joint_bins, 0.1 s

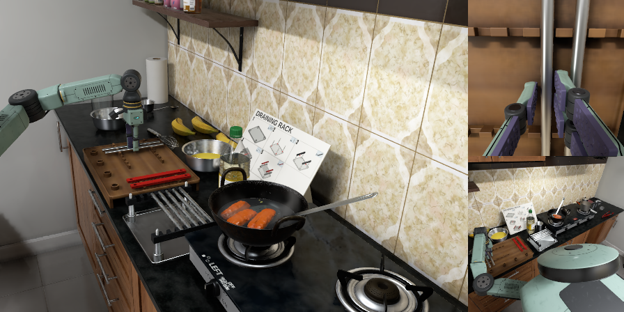R joints -62 103 80 79 78 102 159, 761 207 67, 0 0 -100, -2 100 0, 18. Torso joints 572. Base. Camera 364 -1334 699, 43 81 -39, 89 -46 4

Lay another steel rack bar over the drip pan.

128 128 128 128 128 128 128 38 128 128 128 128
